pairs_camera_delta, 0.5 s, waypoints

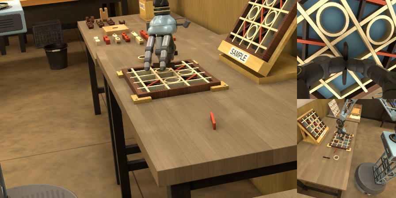R 66 -135 1677, 9 97 21, -41 22 -89, 0, tips 0 -14 158, 30 108 169, 0 9 161, -30 108 169. Camera 508, -9 -94 -34

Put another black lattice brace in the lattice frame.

position x=+12 y=+21 z=-20 rotation rx=+0.4 ry=+8.8 rz=+2.3 thumb thumb_x=+0 thumb_y=+3 thumb_z=-2 index index_x=+0 index_y=+0 index_z=+0 middle middle_x=+0 middle_y=-4 middle_z=-3 ring ring_x=+0 ring_y=+1 ring_z=+0
